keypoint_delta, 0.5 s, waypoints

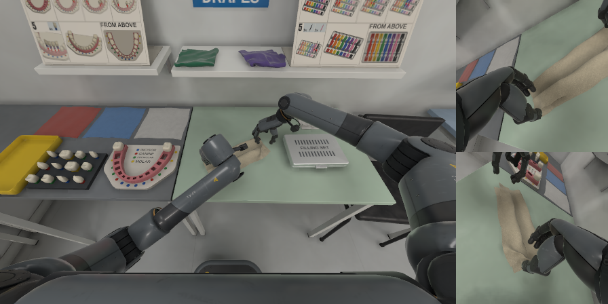R 167 566 506, 9 100 -4, -96 10 26, 40, tips 17 18 124, 26 75 125, 6 75 125, -13 40 67. L -51 561 371, 7 99 -9, 47 -11 -88, 40, tips 17 -19 123, 26 -75 124, 6 -75 124, -13 -40 67. Base. Head 0 52. Camera 1420, 0 79 61, 100 0 0

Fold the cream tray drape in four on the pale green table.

R503494482478505477489498521t500499500i500501500m500501500r500500500 L502496531494498489520500508t500501500i500499500m500499500r500500500 B500500500
